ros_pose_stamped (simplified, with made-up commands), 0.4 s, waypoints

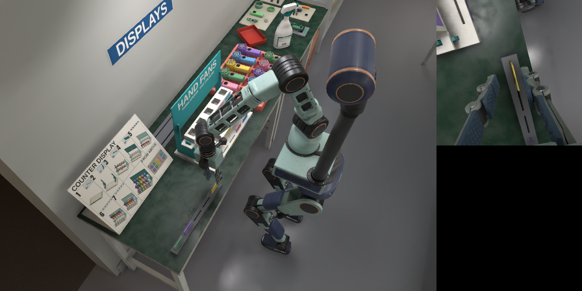R 307 315 88, -11 0 -99, -99 4 11, 38. Base. Camera -27 914 1266, 27 -52 -81, -89 -46 0
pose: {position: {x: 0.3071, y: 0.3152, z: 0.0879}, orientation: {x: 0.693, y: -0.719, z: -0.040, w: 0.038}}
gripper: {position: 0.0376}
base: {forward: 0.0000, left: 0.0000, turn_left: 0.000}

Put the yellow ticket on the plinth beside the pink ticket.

pose: {position: {x: 0.2934, y: 0.3247, z: 0.0596}, orientation: {x: 0.691, y: -0.723, z: 0.003, w: -0.002}}
gripper: {position: 0.0160}
